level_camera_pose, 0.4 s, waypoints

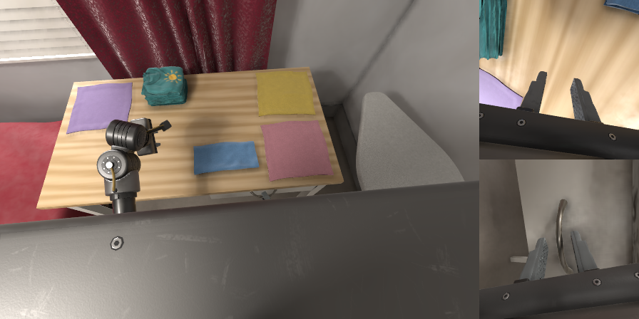R 107 881 213, -40 34 85, -14 -94 31, 34. L -301 657 373, -5 88 46, 17 46 -87, 35. Base. Camera 1616, 0 91 40, 100 0 0
R527720303460534585486406531034 L425664343495588546517546413035 B500500500

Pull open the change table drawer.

R527720303460534585486406531016
